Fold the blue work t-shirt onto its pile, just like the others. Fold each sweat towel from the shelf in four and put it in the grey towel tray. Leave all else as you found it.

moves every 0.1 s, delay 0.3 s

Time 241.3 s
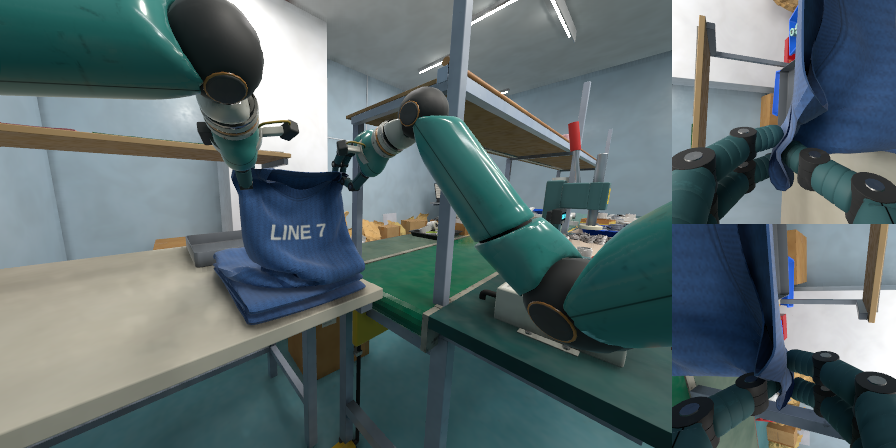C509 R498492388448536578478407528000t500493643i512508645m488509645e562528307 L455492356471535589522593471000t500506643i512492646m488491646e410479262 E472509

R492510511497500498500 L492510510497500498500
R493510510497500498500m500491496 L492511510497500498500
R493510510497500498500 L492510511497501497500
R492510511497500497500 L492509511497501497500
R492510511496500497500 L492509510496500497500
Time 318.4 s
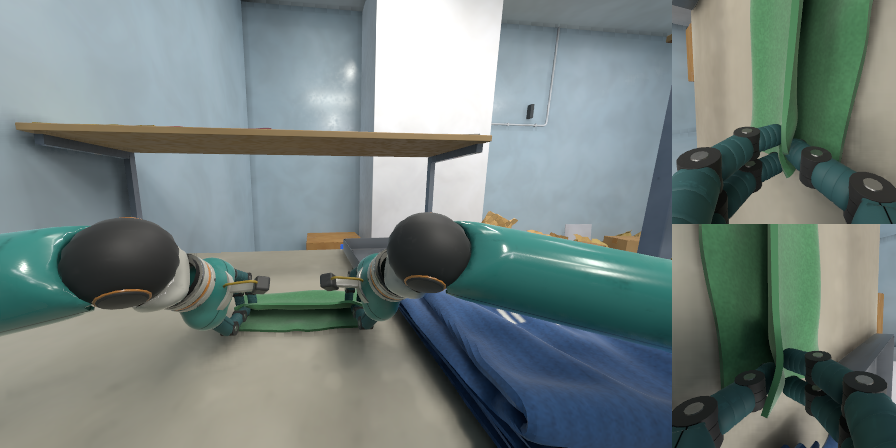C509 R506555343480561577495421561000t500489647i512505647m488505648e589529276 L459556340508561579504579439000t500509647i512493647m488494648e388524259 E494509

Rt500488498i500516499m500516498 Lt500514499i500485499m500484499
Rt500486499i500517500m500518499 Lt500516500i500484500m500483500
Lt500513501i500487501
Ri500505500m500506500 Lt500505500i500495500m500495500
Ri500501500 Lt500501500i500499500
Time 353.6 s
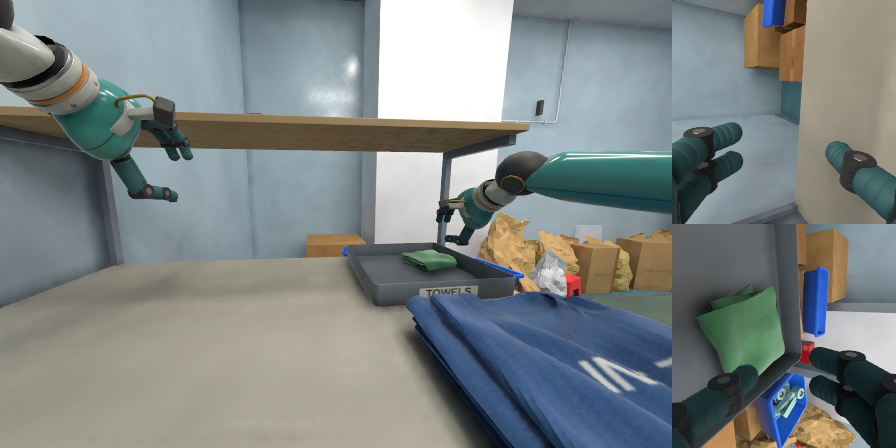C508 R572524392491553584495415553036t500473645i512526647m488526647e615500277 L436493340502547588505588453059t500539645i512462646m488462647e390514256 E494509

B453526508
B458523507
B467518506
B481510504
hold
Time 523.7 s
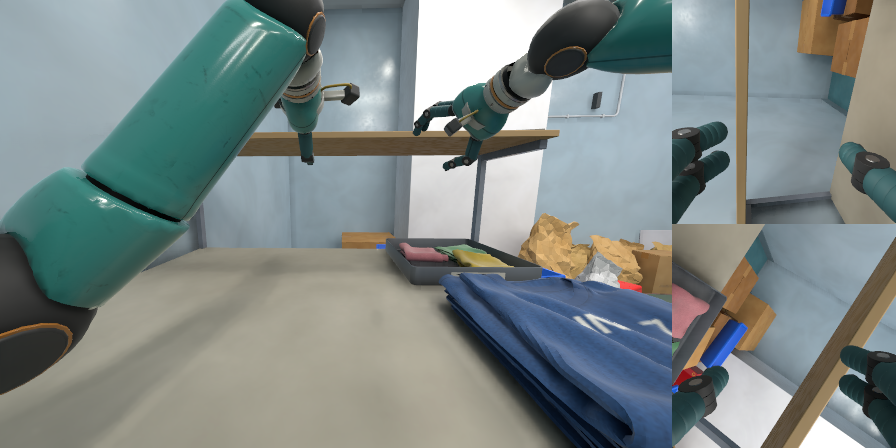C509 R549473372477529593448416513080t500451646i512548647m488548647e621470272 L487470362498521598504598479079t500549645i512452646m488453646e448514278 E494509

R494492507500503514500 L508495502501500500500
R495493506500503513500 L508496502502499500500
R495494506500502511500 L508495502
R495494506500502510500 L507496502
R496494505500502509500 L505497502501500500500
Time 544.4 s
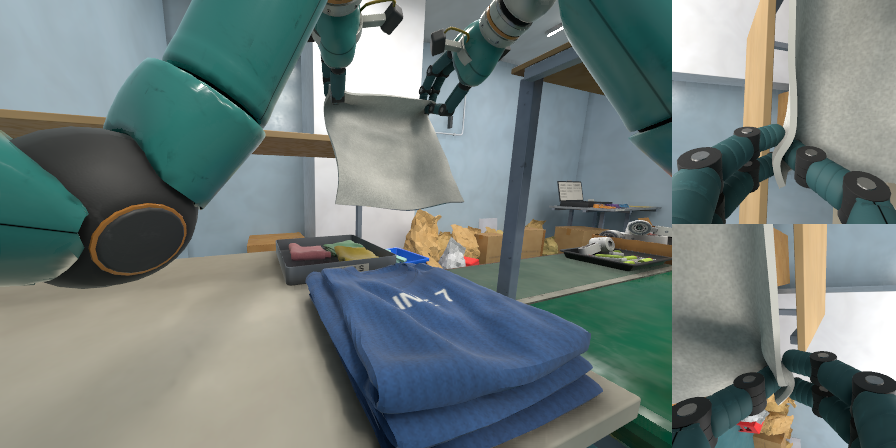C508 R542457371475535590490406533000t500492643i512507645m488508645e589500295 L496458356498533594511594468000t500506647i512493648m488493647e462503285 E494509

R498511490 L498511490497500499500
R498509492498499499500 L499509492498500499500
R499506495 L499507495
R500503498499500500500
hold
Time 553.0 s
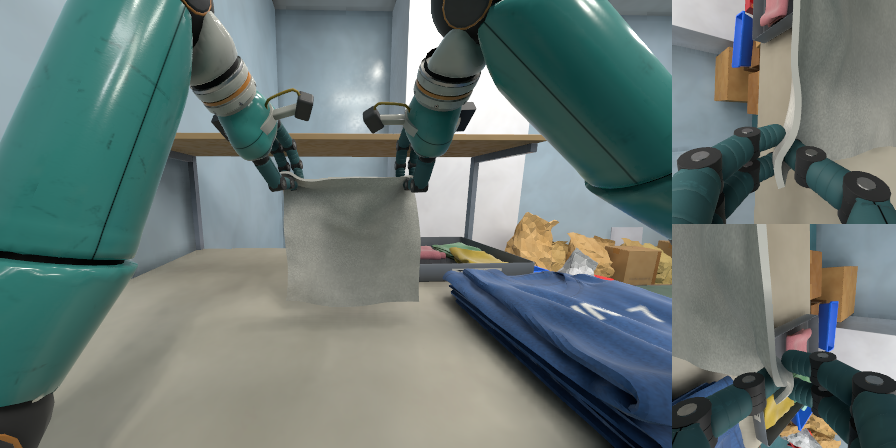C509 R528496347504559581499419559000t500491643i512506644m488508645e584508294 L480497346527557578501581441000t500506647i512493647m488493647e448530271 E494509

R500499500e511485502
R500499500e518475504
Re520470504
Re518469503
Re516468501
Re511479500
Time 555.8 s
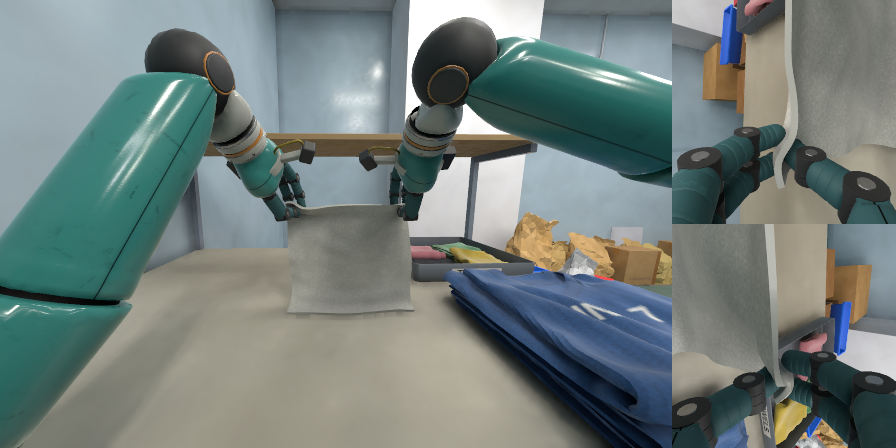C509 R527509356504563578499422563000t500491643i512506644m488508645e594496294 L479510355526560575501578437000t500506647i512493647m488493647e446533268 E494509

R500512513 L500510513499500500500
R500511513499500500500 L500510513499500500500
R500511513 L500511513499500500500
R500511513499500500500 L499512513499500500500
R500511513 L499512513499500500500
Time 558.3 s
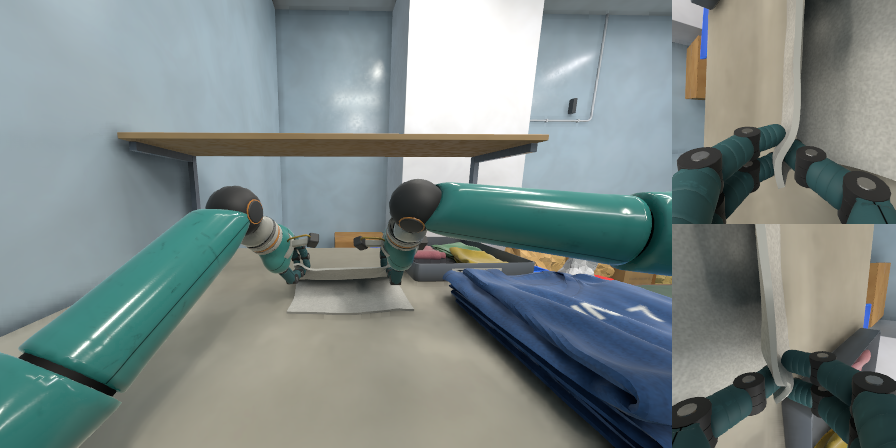C509 R527544371504563577499423564000t500491643i512506644m488508645e591511289 L479545370527561575501577437000t500506647i512493647m488493647e445540261 E494509

R501504491 L500504490501500500500
R501503492 L500504492
R500503493 L500502494501500500500
L500501496
hold
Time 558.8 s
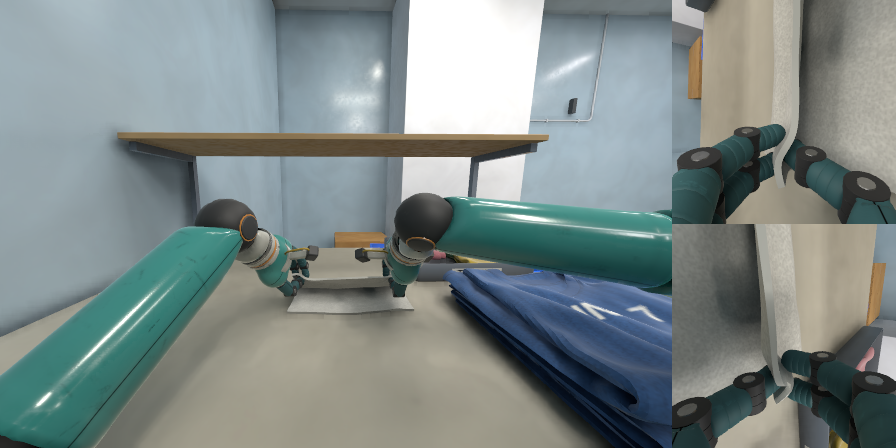C509 R527547365504562579499421562000t500491643i512506644m488508645e593514286 L479548364526560576501578438000t500506647i512493647m488493647e444544255 E494509

hold
hold
R500501497501500500500 L501501498
R501501494 L501502495
R502502492 L502503492
R503502491e506499497 L502503490
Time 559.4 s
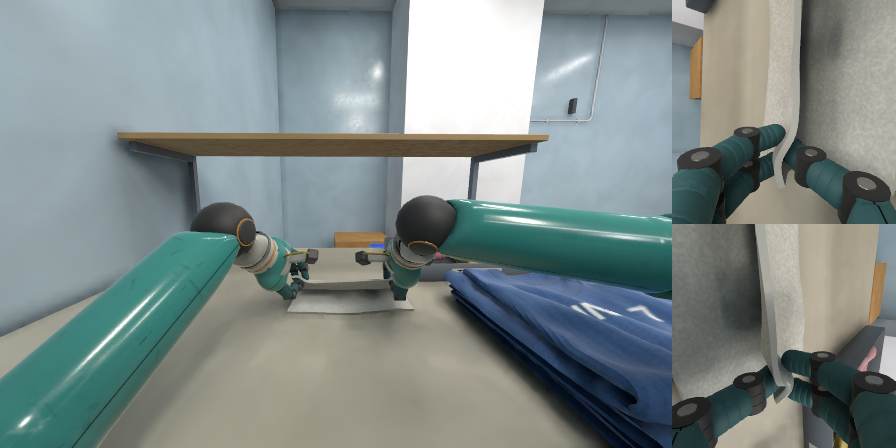C509 R527547364504561579499421562000t500491643i512506644m488508645e593514286 L479548363526559576501579439000t500506647i512493647m488493647e444545254 E494509

R503504489e506499496 L502503489
R503504489 L503504489
R502504489 L503504489
R502503489 L502504489
R502502491 L501503491
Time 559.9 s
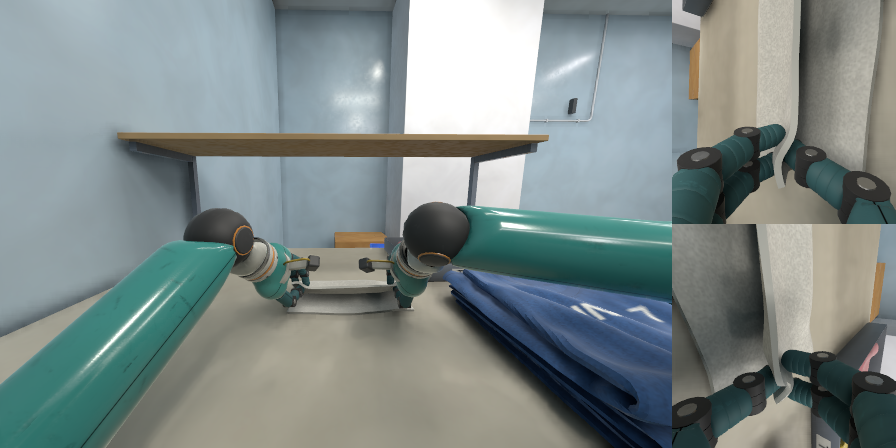C509 R529549358504561579499421561000t500491643i512506644m488508645e596515284 L481550357526559576501579439000t500506647i512493647m488493647e445547249 E494509

R502502494 L501502494
L501501497
R500500499i500494498m500492497 Lm500514494
Rt500504498i500499499m500497498 L500500500t500490494i500507496m500507496
Rt500493501i500509501m500508501 Lt500506498i500494499m500494499
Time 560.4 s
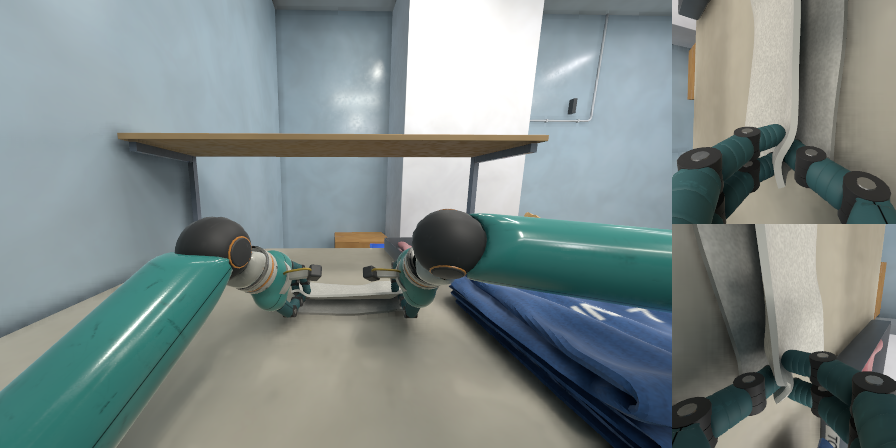C509 R529550355504561579499421561000t500491643i512506644m488508645e597516282 L481551354526559576501579439000t500506647i512493647m488493647e445549245 E494509

Rt500486502i500516502m500514501 Lt500517499i500485499m500485499
Rt500484502i500516502m500515501 Lt500519500i500484500m500484500
Rt500490501i500510501m500510501 Lt500514500
Rm500504501 Lt500505500i500495500m500495500
Ri500501500
hold
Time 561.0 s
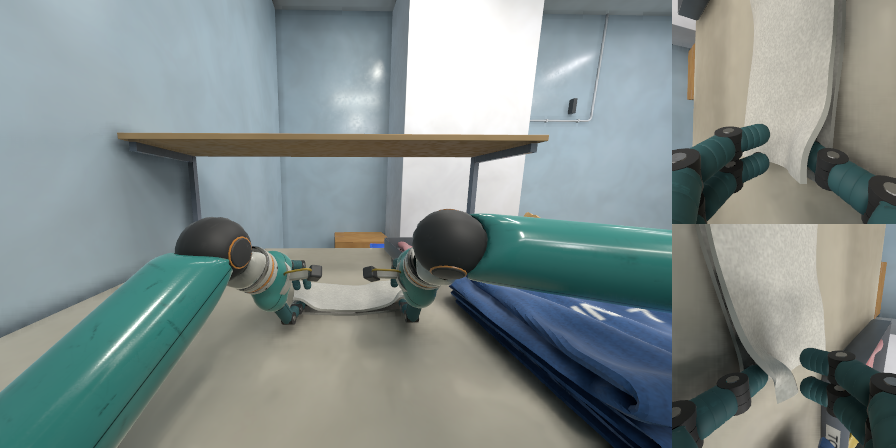C509 R529550355504561579499421561028t500477645i512522646m488522646e597516282 L481551354526559576501579438028t500523645i512478647m488478647e445549245 E494509

Lt500501500
R500499501 L500499501t500502500
R500498502 L500498502
R500497503 L500497502
R500497503 L500497503
R500496503 L500496503t500499500
R500496502 L500496503
R500497502 L500497502
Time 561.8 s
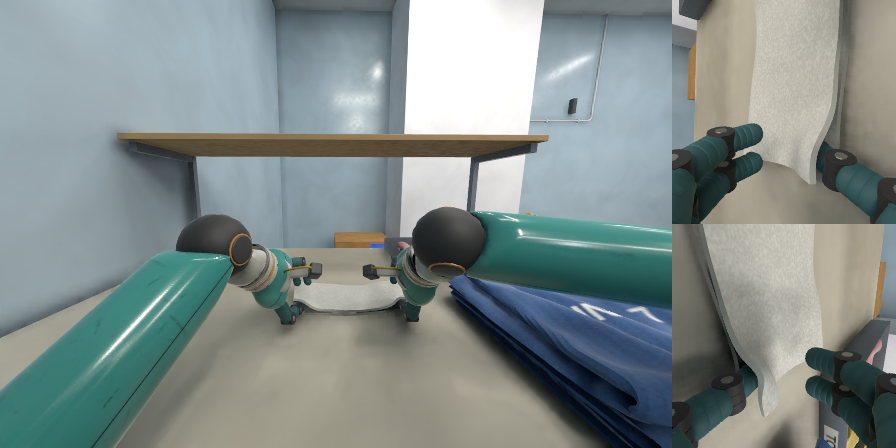C509 R529549355504561579499421561030t500476645i512523646m488523647e597516282 L481550355526559576501579438031t500525645i512477646m488477646e445548247 E494509

R500498502 L500498502
R500498501 L500498501
R500499498 L500499498
R500500494 L500500494
R500500490 L500500490
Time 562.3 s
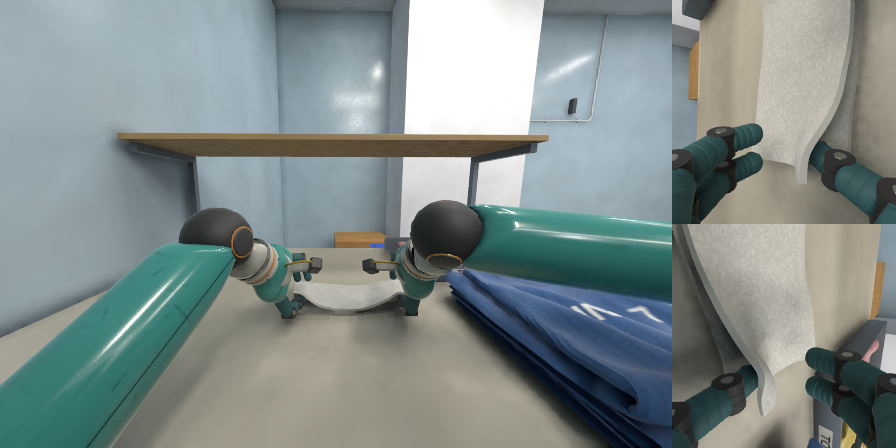C509 R529548357504561579499421561030t500476645i512523646m488523647e597515283 L481549356526559576501579438030t500524645i512477646m488477646e445548248 E494509

R500499488 L501498488
R500497486 L501498486
R500496485 L500496485
R501493485e504497499 L500493484
R500491485e504495501 L501490485
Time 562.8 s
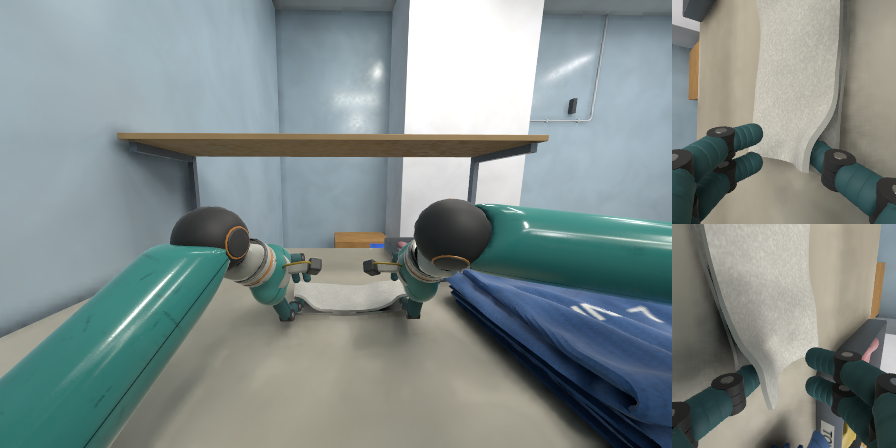C509 R529547352504561579499421561030t500476645i512523646m488523647e598516281 L481548351526559576501579438030t500524645i512477646m488477646e446550244 E494509

R500488487 L501488487
R500485489 L500486490
R500483493 L500484493
R500485496 L500485496
R500491498 L500491498
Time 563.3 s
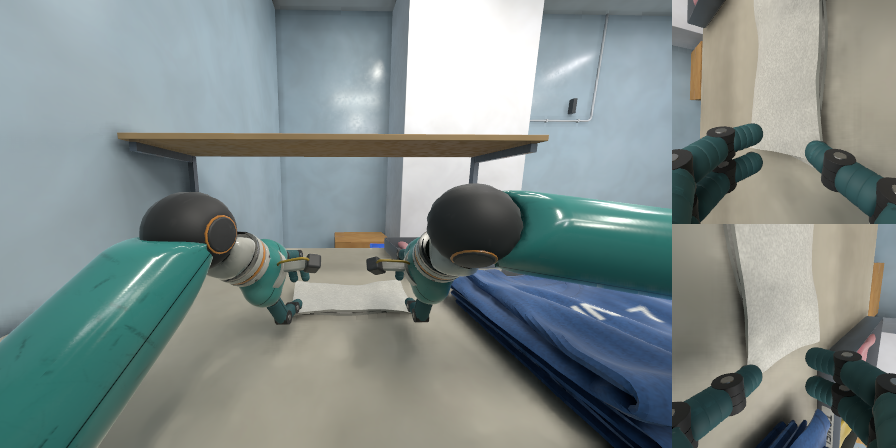C509 R529542344504561579500421561030t500476645i512523646m488523647e600514281 L481543344526559576501579439030t500524645i512477646m488477646e446551241 E494509

hold
hold
hold
R499499501499498498500t500491500i500509500m500509499 L498498500t500509500i500491500m500491500
R499497501498496497500t500483500i500517500m500517499 L496497500501499500500t500517500i500483500m500483500
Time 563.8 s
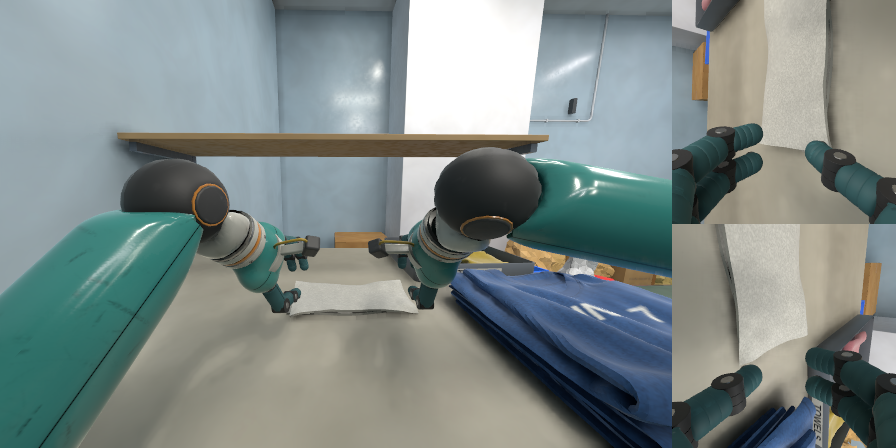C509 R529537343504561579499421561030t500476645i512523646m488523647e600513282 L481538342526559576501579438030t500524645i512477646m488477646e447550242 E494509

R499495501496495496500t500482500i500518500m500518500 L493495501t500518500i500482500m500482500
R498494502495494495500m500513500 L492495501501499501500m500487500
R497494503495492494500 L491493501502499501500t500506500
R497494503494491493500 L490493501502498501500
R497493503493490492500 L488492501502498502500
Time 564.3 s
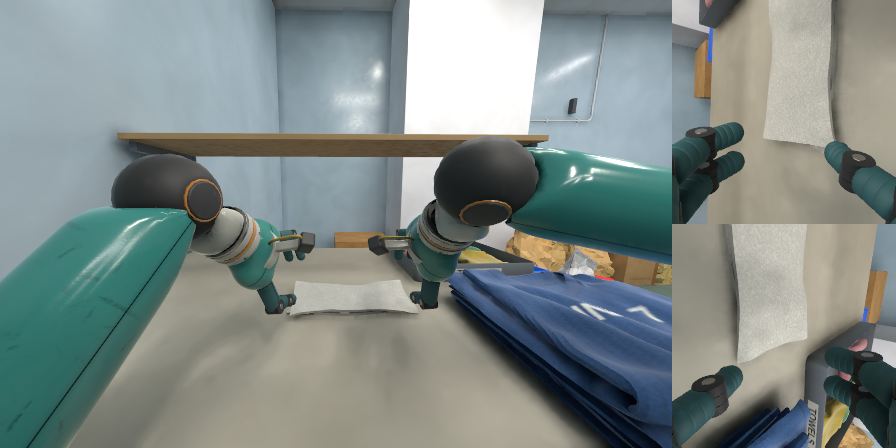C509 R529535343502565576490424565065t500458645i512541647m488540647e600509284 L479536342525558577501580439065t500542645i512460647m488460647e446550243 E494509

R496493503492489491500 L487491501502498502500
R495494504492488491500 L487490501502497502500
R495495505492488491500 L487490501502497501500
R495496504492489491500 L487491502502498501500
R494496504492489491500 L487490502502498502500
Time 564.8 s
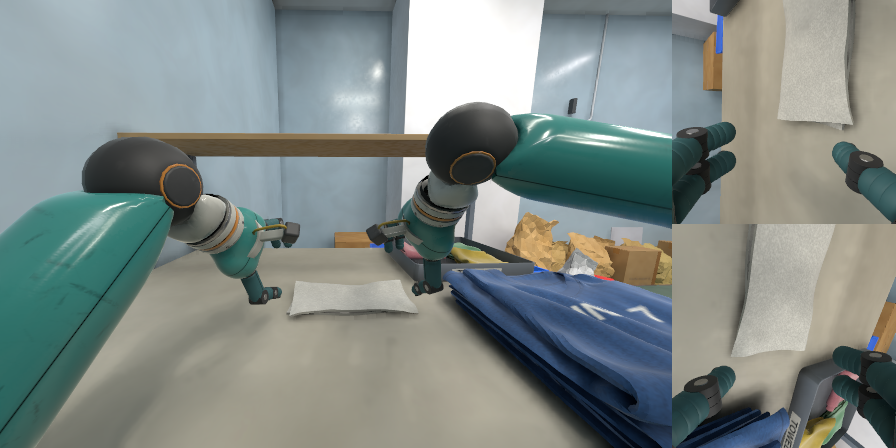C509 R526532345499575566463438569069t500456645i512543647m488543646e599502288 L472531343520556581501582443069t500544645i512458647m488457647e443550244 E494509

R494497505492488491500e492485510 L487490502502497502500
R494498505492488491500e491485510 L487490502502497502500
R494498505492489491500 L487490502502498501500
R493499505492488492500 L487490502502498501500
R493499506493487494500 L487491502502498501500
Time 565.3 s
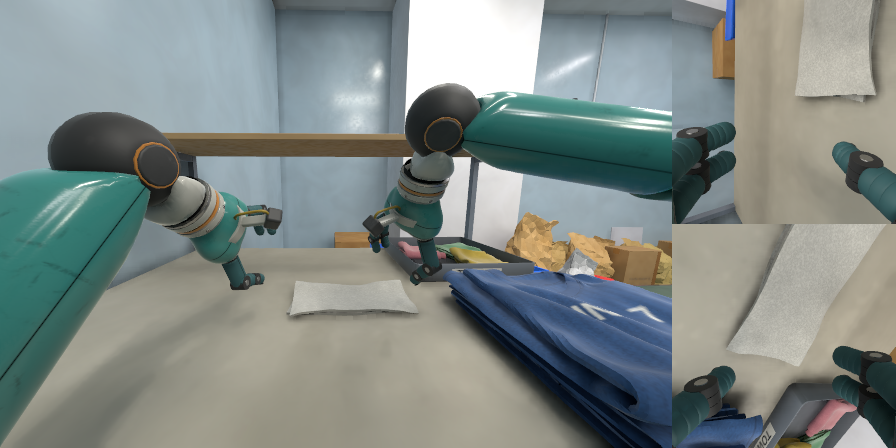C509 R524530347500583555441455567070t500456645i512543647m488543646e595494294 L465526344515553583501584446069t500544645i512458647m488457647e441549246 E494509

R493500506492487496500 L487490502502498502500
R493501506492486497500 L487490503502498502500
R492502507492486497500 L487490503501498501500
R492503507492486497500 L487490503501498501500
R492504507491486497500 L487490503502498501500
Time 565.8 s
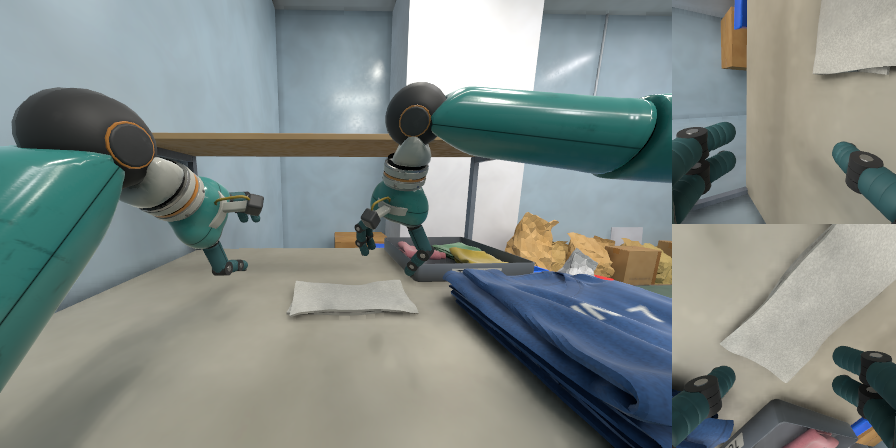C509 R520531350498591542422472556070t500456645i512543647m488543646e590490297 L458521345510551586501586449069t500544645i512458647m488457647e438548249 E494509

R491505508491486497500 L487490503502498501500
R491505508492486497500 L487490503502498501500
R490507508492486497500 L487490503502498501500
R490507509492486497500 L487490503502497501500
R490508509492486497500 L487490504502497501500
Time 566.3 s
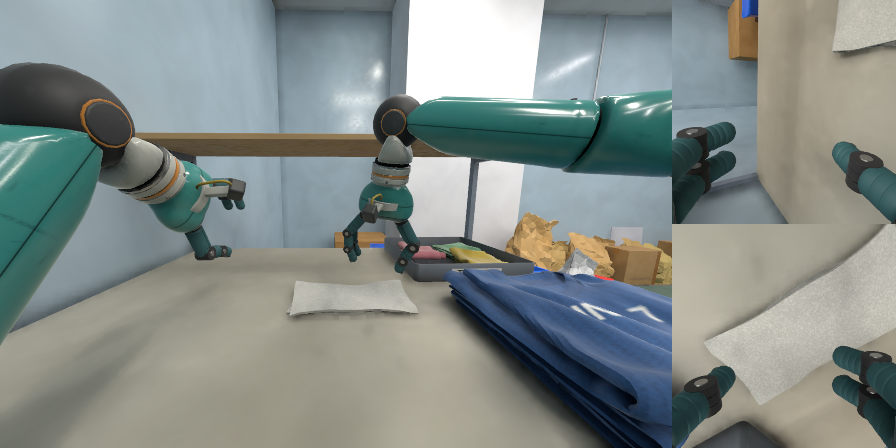C509 R515533353494596526408485536070t500456645i512543647m488543646e583488301 L451515347506548587501588452069t500544645i512458647m488457647e435546252 E494509

R490509509493486497500 L488491504501498502500
R490510508493487497500 L489491503501498502500
R490508507493488498500 L489492503502498501500
R491508506494490498500 L491493503
R493507506496492498500 L493494503501499500500
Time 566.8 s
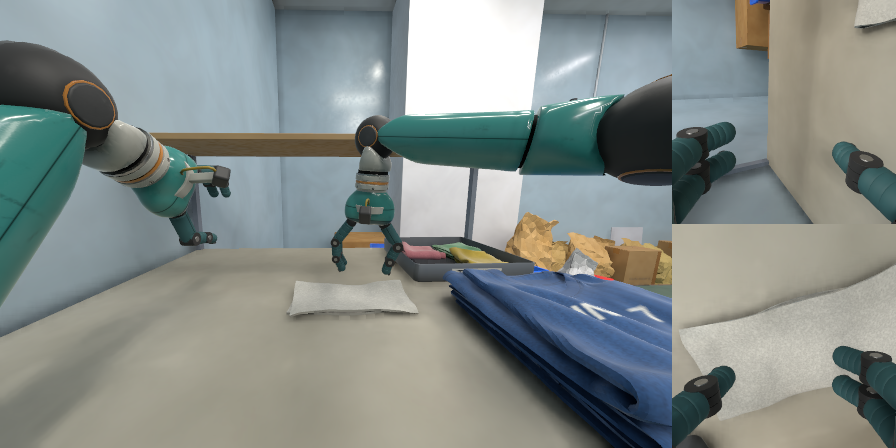C509 R510538358495599510401494513070t500456645i512543647m488543646e570487304 L444510349501546589501589454069t500544645i512458647m488457647e432544255 E494509

R494506505497493498500 L494495502501499501500
R495504504497494499500 L495496501
L497497501
hold
hold
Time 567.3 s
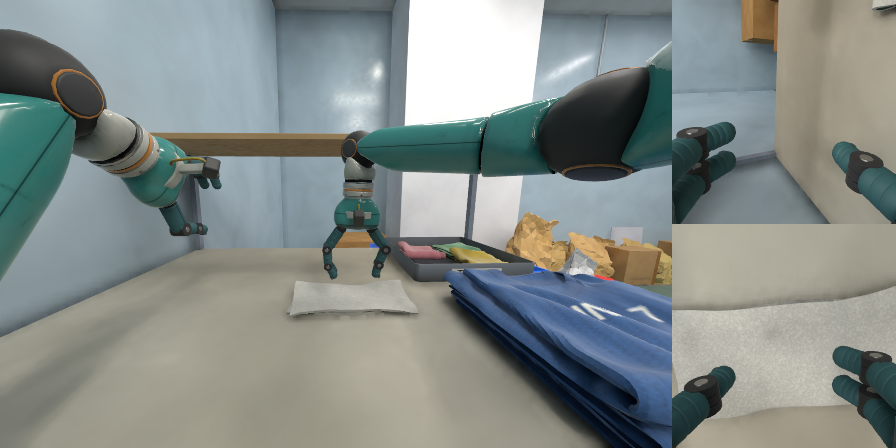C509 R506541360498600500400498498070t500456645i512543647m488543646e559486305 L440507350499544590501590456069t500544645i512458647m488457647e430543257 E494509

hold
R500508501
R500516502
R500520502
R499519502
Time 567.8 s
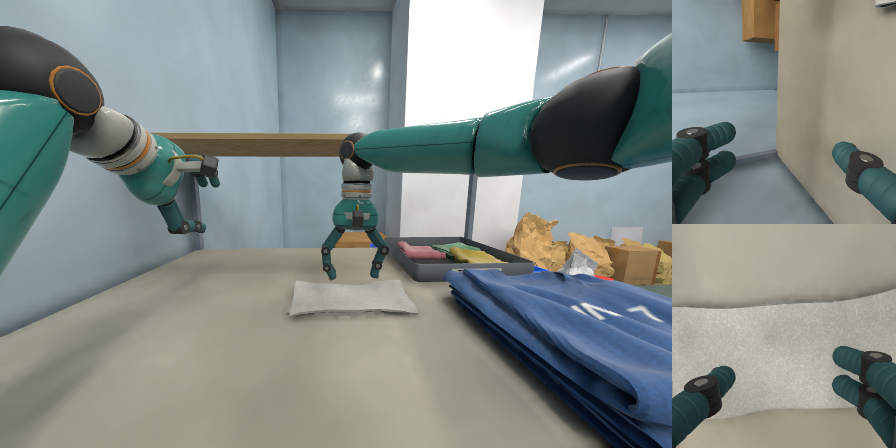C509 R506544361498600500400498497070t500456645i512543647m488543646e558487305 L440507350499544590501590456069t500544645i512458647m488457647e430542257 E494509

R500518502
R500516502
R500510501
R500504501
hold
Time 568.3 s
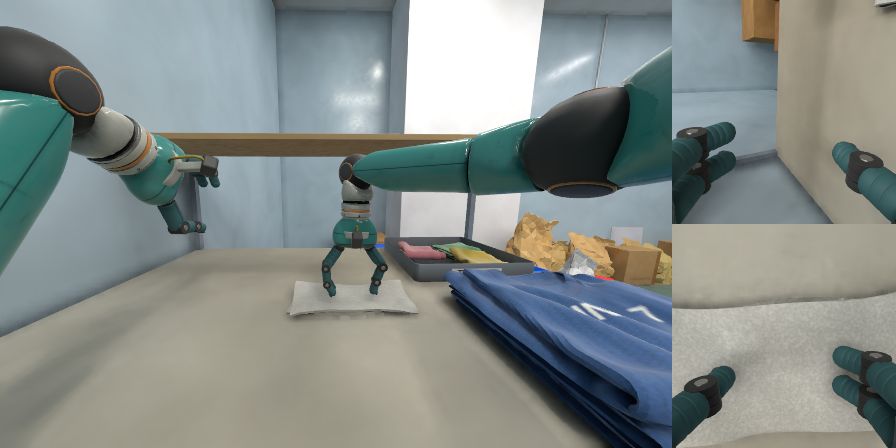C509 R506553362498600500400498497070t500456645i512543647m488543646e556491304 L440507351499544590501590456069t500544645i512458647m488457647e430542257 E494509

R500500500
hold
R500502500
R500503500
R500503500t500500501
hold
R500503500
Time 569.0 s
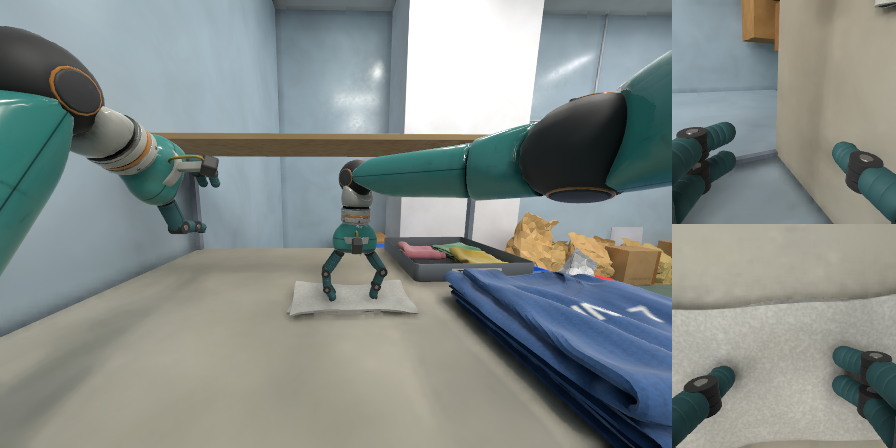C509 R506554362498600500400498497070t500456645i512543647m488543646e555492304 L440507351499544590501590456069t500544645i512458647m488457647e430542257 E494509

hold
R500504500
Rt500502500i500498500m500498500
Rt500506499i500495500m500495500
Rt500512499i500491500m500491500
R500503500t500517498i500487499m500487499
Rt500515498i500488499m500487499 L500500500
Ri500490499m500490499
